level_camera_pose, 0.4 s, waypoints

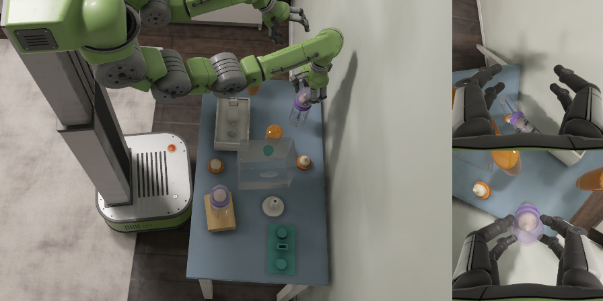R 283 1223 772, -7 100 -4, -45 1 89, 39, tips 20 -28 145, 18 27 145, -18 26 145, -18 -27 145. L 249 1199 1012, 63 77 -1, 77 -63 5, 85, tips 19 51 146, 18 -50 147, -18 -50 147, -18 50 147. Base. Camera 1407, 1 91 42, 100 -1 0
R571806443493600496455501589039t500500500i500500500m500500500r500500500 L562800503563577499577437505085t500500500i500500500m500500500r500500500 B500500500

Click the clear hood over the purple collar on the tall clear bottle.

R571808443494600497455500589023t498528489i500460480m500461482r500541480 L562800503563577499577437505086i500499500
